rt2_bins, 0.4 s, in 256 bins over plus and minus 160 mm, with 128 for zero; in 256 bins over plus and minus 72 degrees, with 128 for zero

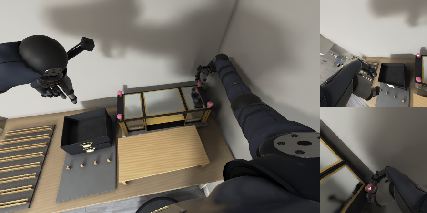R 626 -553 204, -10 0 -100, 99 -8 -10, 25, tips 15 25 124, 24 66 126, 6 64 125, -10 40 66, -21 39 59. L 530 101 475, 0 0 -100, -87 -50 0, 29, tips 15 -25 124, 24 -68 125, 7 -69 125, -10 -40 66, -21 -39 60. Base. Head -25 52. Camera 118 -32 827, 56 -26 -79, -43 -90 0

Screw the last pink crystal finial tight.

0 128 129 128 128 129 79 241 130 148 123 127 122 126 127 122 125 128 128 126 128 128 126 128 128 128 128 128 128 178 128 128 128 128 128 128 128 128 128 128 128 128 128 128 128 128 128 128 128 128
